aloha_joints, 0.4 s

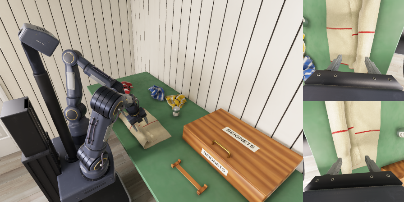R joints -18 16 17 121 -45 48 -27, 388 -80 95, 31 0 -95, 95 0 31, 72. L joints -29 15 3 122 -40 45 -33, 387 90 94, 31 0 -95, -95 0 -31, 72. Torso joints 408. Base. Camera 31 -784 794, 44 71 -55, 85 -53 -1
[-0.500, 0.255, 0.051, 2.130, -0.698, 0.780, -0.570, 0.65, -0.311, 0.287, 0.297, 2.114, -0.778, 0.830, -0.469, 0.66, 0.408, 0.000, 0.000, 0.000]

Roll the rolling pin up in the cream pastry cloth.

[-0.529, 0.252, 0.047, 2.228, -0.756, 0.720, -0.462, 0.65, -0.341, 0.281, 0.290, 2.214, -0.830, 0.775, -0.365, 0.66, 0.408, 0.000, 0.000, 0.000]
